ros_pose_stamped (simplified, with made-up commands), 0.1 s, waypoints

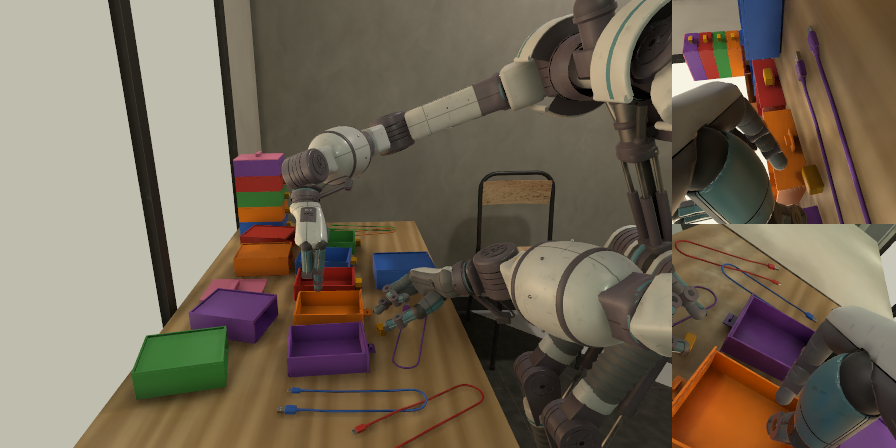R 664 82 97, -1 -1 -100, 0 100 -1, 2, tips 22 42 153, 24 75 155, 8 54 93. L 517 145 43, 83 19 -52, -25 97 -4, 25, tips 21 -26 153, 22 -90 155, 9 -54 93. Base. Camera 591 970 509, 3 -95 -31, -100 -2 -3
right_pose: {position: {x: 0.6637, y: 0.0817, z: 0.0974}, orientation: {x: 0.002, y: -1.000, z: 0.004, w: 0.007}}
right_gripper: {position: 0.0018}
right_thumb: {thumb_x: 0.0217, thumb_y: 0.0422, thumb_z: 0.1530}
right_index: {index_x: 0.0238, index_y: 0.0746, index_z: 0.1553}
right_middle: {middle_x: 0.0084, middle_y: 0.0543, middle_z: 0.0928}
left_pose: {position: {x: 0.5174, y: 0.1454, z: 0.0429}, orientation: {x: -0.118, y: 0.864, z: 0.042, w: 0.487}}
left_gripper: {position: 0.0252}
left_thumb: {thumb_x: 0.0211, thumb_y: -0.0264, thumb_z: 0.1534}
left_index: {index_x: 0.0223, index_y: -0.0896, index_z: 0.1552}
left_middle: {middle_x: 0.0089, middle_y: -0.0544, middle_z: 0.0930}
base: {forward: 0.0000, left: 0.0000, turn_left: 0.000}

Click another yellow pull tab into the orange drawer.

right_pose: {position: {x: 0.6643, y: 0.0815, z: 0.0968}, orientation: {x: 0.003, y: -1.000, z: 0.003, w: 0.008}}
right_gripper: {position: 0.0020}
right_thumb: {thumb_x: 0.0218, thumb_y: 0.0420, thumb_z: 0.1530}
right_index: {index_x: 0.0239, index_y: 0.0746, index_z: 0.1549}
right_middle: {middle_x: 0.0084, middle_y: 0.0543, middle_z: 0.0929}
left_pose: {position: {x: 0.5160, y: 0.1452, z: 0.0217}, orientation: {x: -0.119, y: 0.860, z: 0.045, w: 0.495}}
left_gripper: {position: 0.0159}
left_thumb: {thumb_x: 0.0211, thumb_y: -0.0327, thumb_z: 0.1534}
left_index: {index_x: 0.0223, index_y: -0.0821, index_z: 0.1553}
left_middle: {middle_x: 0.0088, middle_y: -0.0544, middle_z: 0.0931}
base: {forward: -0.0007, left: 0.0000, turn_left: 0.000}
